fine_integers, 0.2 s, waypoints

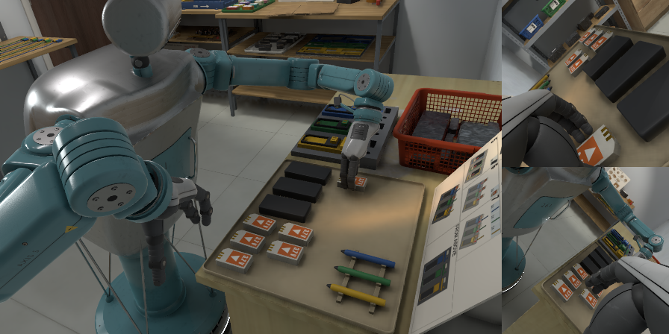R 449 -311 951, 0 -1 -100, -11 99 0, 96, tips 15 -12 123, 21 106 124, 4 106 125. L 585 168 777, 0 0 -100, 2 100 0, 43, tips 15 -17 125, 21 -76 126, 4 -75 126. Base. Camera 734 -608 1317, -40 74 -54, 90 42 -9
44919,-31129,95108,1679,-31321,78,9600,1513,-1207,12306,2119,10567,12423,407,10634,12532,58456,16770,77669,-384,-31367,-69,4339,1513,-1730,12463,2104,-7633,12567,410,-7505,12579,0,0,0

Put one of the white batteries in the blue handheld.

44915,-31133,95114,1678,-31323,78,9600,1500,-1198,12309,2123,10560,12426,403,10630,12534,58471,16794,77333,-372,-31383,-74,3375,1513,-2238,12463,2104,-7019,12562,410,-6903,12578,6,-18,1
